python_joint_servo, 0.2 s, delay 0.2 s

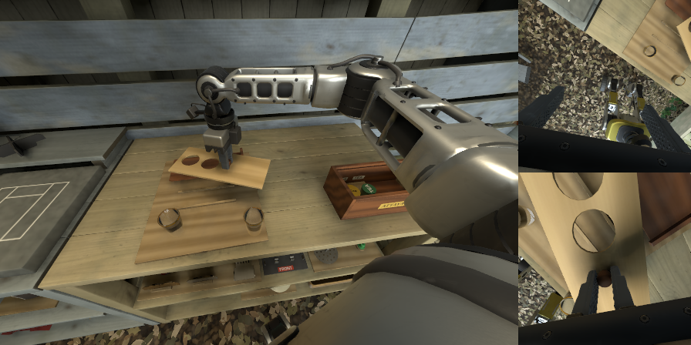R joints 93 32 -94 87 -88 88 6, 496 -140 168, 1 0 -100, 75 -67 0, 19. L joints 156 42 -118 84 -46 115 -141, 361 258 507, 0 0 -100, 0 -100 0, 110. Torso joints 421. Base. Head -28 44. Camera 112 -39 498, 63 -34 -70, -47 -88 0
right.servo_j([1.617, 0.560, -1.632, 1.518, -1.533, 1.532, 0.113])
right.gripper.move(0.019)
left.servo_j([2.717, 0.738, -2.061, 1.463, -0.800, 2.002, -2.455])
left.gripper.move(0.110)
torso.move(0.421)
base.move(0.000, 0.000, 0.000)
head.move(-0.492, 0.768)

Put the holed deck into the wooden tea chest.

right.servo_j([1.664, 0.733, -1.662, 1.676, -1.510, 1.530, 0.399])
right.gripper.move(0.009)
left.servo_j([2.721, 0.721, -2.057, 1.426, -0.796, 2.023, -2.466])
torso.move(0.412)
